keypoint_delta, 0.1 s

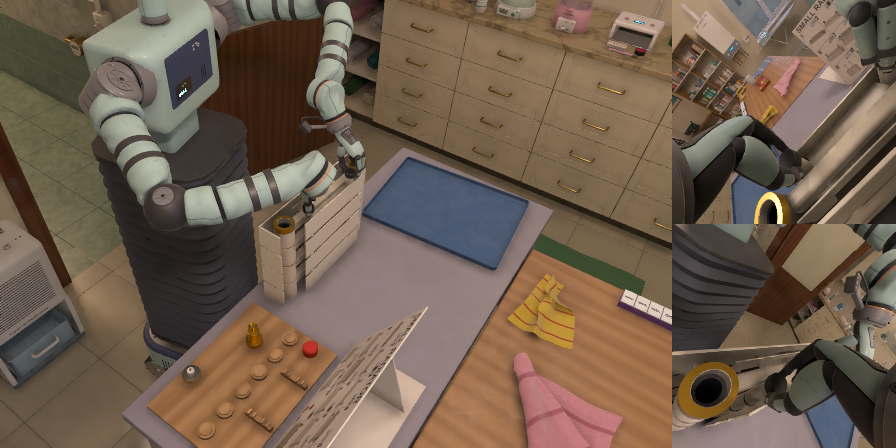R -29 868 958, -1 100 -1, 3 1 100, 13, tips 12 21 104, 12 56 105, 5 36 61. L 70 868 1092, 0 100 1, -78 -1 62, 12, tips 14 -22 104, 13 -56 105, 5 -37 60. Base. Camera 1968, 3 69 72, 100 -4 0

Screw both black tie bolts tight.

R499499499494501516509501487t501511497i502490497m500500497 L500500501517500497485500502t500490498i502512497m500500497 B500500500
